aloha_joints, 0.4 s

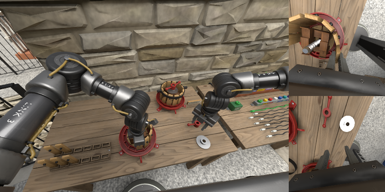R joints 101 53 -124 125 -65 -8 -145, 401 -349 211, -1 1 -100, -83 -56 0, 50. L joints 93 -6 -112 114 -69 -5 -58, 354 -5 200, 0 0 -100, -100 -7 0, 11. Torso joints 878. Base. Camera 130 -9 774, 68 -8 -73, -12 -99 0
[1.630, -0.108, -1.949, 1.988, -1.197, -0.094, -1.009, 0.10, 1.770, 0.920, -2.163, 2.185, -1.140, -0.136, -2.535, 0.45, 0.878, 0.000, 0.000, 0.000]

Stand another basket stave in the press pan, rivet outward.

[1.579, -0.113, -1.989, 1.945, -1.178, -0.140, -1.047, 0.00, 1.770, 0.920, -2.163, 2.184, -1.140, -0.135, -2.535, 0.45, 0.878, 0.000, 0.000, 0.000]
